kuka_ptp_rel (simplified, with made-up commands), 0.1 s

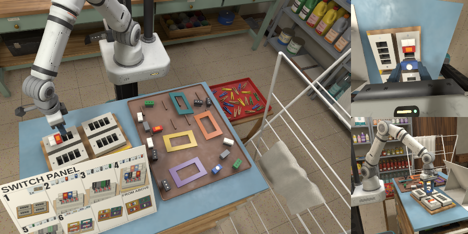R joints 42 30 99 0 52 37, 461 -361 977, -1 1 -100, -98 -19 0, 44. Torso joints 505. Base. Camera 1052 -190 1779, -51 28 -81, 35 93 10

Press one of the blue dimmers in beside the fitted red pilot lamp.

PTP_REL {A1 0.12, A2 0.12, A3 0.28, A4 0.00, A5 -0.59, A6 0.05}
GRIP(34.7)
